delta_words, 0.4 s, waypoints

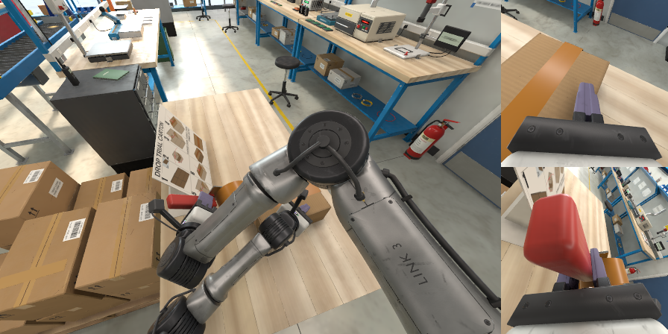R -130 446 251, -1 32 95, 58 -77 27, 22. L 183 577 292, 66 46 59, 64 6 -76, 0. Base. Head -12 50. Camera 703, 0 77 64, 100 0 0

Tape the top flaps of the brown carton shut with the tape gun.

R right 10 down 14 away 4 tipaway 0 close 21 L left 1 down 6 tipnear 1 tipleft 1 open 1 B500500500 E500500
